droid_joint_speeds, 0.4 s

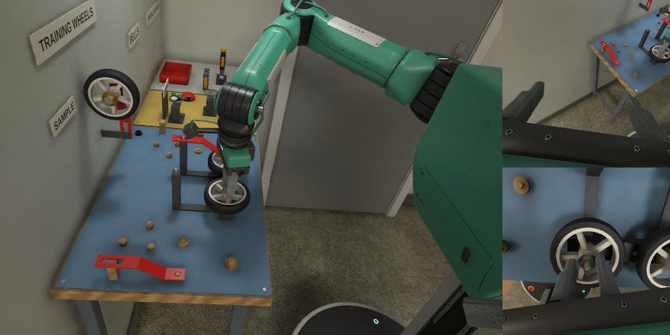R joints 101 44 -109 115 -88 76 55, 520 -187 912, 1 0 -100, 25 -97 0, 26. L joints 27 72 30 144 -80 90 16, 378 316 1208, 71 -39 -59, -59 -79 -18, 110. Torso joints 597. Base. Camera 552 392 1413, -11 -79 -61, -99 4 13

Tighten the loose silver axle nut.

[-0.01, 0.01, 0.02, 0.00, 0.01, 0.02, -2.10, 0.76, 0.01, 0.01, -0.01, -0.01, 0.01, -0.01, 0.00, 0.00, -0.003, 0.000, 0.000, 0.000]
